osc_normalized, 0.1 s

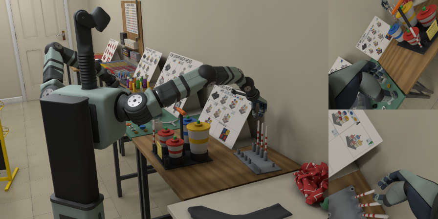R 600 -564 216, 1 1 -100, 86 -51 0, 22, tips 12 22 105, 20 56 106, 6 56 105, -8 34 55. L 534 140 228, 2 1 -100, -64 77 -1, 54, tips 13 -6 104, 18 -72 106, 3 -73 105, -10 -73 102. Base. Camera -1095 -905 813, 85 42 -31, 43 -90 -5

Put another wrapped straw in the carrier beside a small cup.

[0.012, -0.007, -0.044, -0.013, 0.001, 0.000, 0.45, 0.000, 0.000, 0.000, 0.000, 0.000, 0.000, 0.000, 0.000, 0.000, 0.000, 0.000, 0.000, 0.000, 0.000, 0.000, 0.000, 0.000, 0.000, -0.34, 0.000, 0.000, 0.000, 0.000, 0.000, 0.000, 0.000, 0.000, 0.000, 0.000, 0.000, 0.000, 0.000, 0.000, 0.000]
